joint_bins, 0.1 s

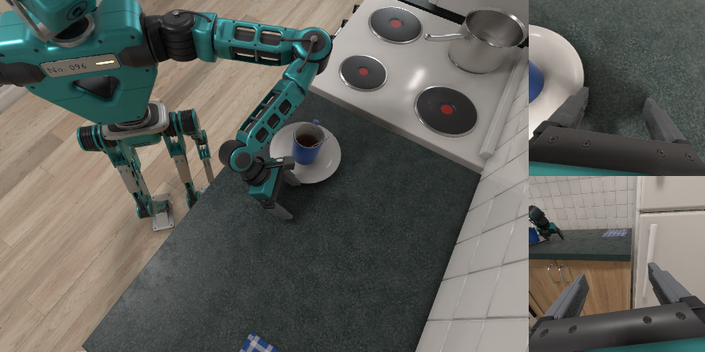R joints -17 45 29 110 -58 63 -74, 411 -323 104, 59 80 -12, 81 -58 13, 94. L joints 94 72 -110 123 -134 94 119, 413 415 25, 30 57 -76, 89 -46 0, 86. Torso joints 200. Camera 691 279 775, -42 10 -90, 21 98 1

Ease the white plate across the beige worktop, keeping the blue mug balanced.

128 128 128 128 128 128 128 255 128 131 128 130 127 128 127 234 128
